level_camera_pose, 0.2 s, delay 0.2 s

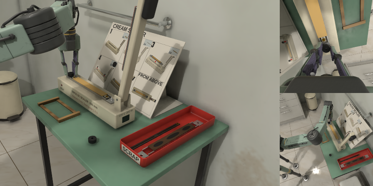R -270 380 953, 0 100 0, -88 0 -47, 23. Base. Camera 477, 2 44 90, 100 -5 0
R433595488500600500412500453023 B500500500

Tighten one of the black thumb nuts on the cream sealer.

R433595488500600500411500454035
